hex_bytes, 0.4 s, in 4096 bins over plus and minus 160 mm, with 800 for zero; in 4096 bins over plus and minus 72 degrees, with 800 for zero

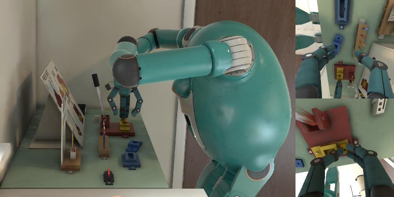R -77 506 1880, 0 100 0, 5 0 100, 7, tips 0 -12 144, 12 11 146, -12 12 146. L -61 416 1595, 0 100 1, -99 0 -13, 47, tips 0 33 145, 12 -32 147, -12 -32 147. Base. Camera 566, 1 22 97, 100 -5 0

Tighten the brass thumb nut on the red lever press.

8037FD7F880A8012A0D5780079481E80087C80C80085A80E800800800800800800A00800800800800800800800800800800800800
